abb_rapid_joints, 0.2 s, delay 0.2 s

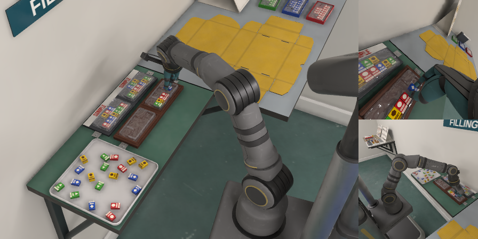R joints 22 23 -18 89 -13 52 70, 436 -324 845, 17 20 -97, -13 -97 -22, 5, tips 13 26 104, 13 51 106, 6 38 56. Torso joints 374. Base. Camera 72 717 1829, 21 -66 -72, -95 -31 1
MoveAbsJ [22.0,22.6,-18.4,89.0,-13.4,51.8,69.9], vmax, fine, tool0;
g_MoveTo 5.3;
Set_thumb [12.6,26.1,104.4];
Set_index [13.0,50.6,105.5];
Set_middle [5.6,37.5,55.7];
Set_torso [373.7];
Set_base [0.0,0.0,0.0];

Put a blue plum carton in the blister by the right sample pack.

MoveAbsJ [21.3,22.4,-18.7,90.3,-14.3,50.3,71.2], vmax, fine, tool0;
g_MoveTo 0.0;
Set_thumb [13.3,32.7,102.8];
Set_index [13.9,44.1,103.6];
Set_middle [5.6,36.9,56.3];
Set_base [0.0,-0.1,0.0];
